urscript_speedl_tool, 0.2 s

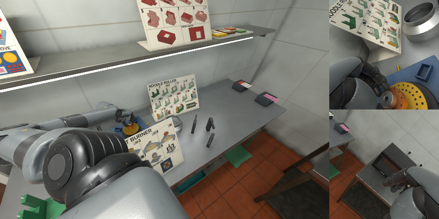R 566 182 -85, 0 100 0, 81 0 58, 96, tips 17 -13 122, 29 106 123, 6 107 125, -18 107 121. L -244 649 566, -2 100 -1, -59 -2 -81, 33, tips 17 -22 123, 26 -72 125, 6 -71 124, -13 -40 67. Base. Head 54 43. Camera 768, 0 68 73, 100 0 0

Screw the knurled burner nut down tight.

speedl(in_tool([0.000, 0.003, 0.001, 0.00, 0.00, 0.00]), a=5) # right
rq_move(0) # right
set_thumb([0.000, 0.000, 0.000]) # right
set_index([0.000, 0.000, 0.000]) # right
set_middle([0.000, 0.000, 0.000]) # right
set_ring([0.000, 0.000, 0.000]) # right
speedl(in_tool([0.003, -0.005, 0.000, 0.03, 0.01, -0.43]), a=5) # left
rq_move(168) # left
set_thumb([0.000, 0.000, 0.000]) # left
set_index([0.000, 0.000, 0.000]) # left
set_middle([0.000, 0.000, 0.000]) # left
set_ring([0.000, 0.000, 0.000]) # left
set_base([0.000, 0.000, 0.00])
set_head([0.00, 0.00])
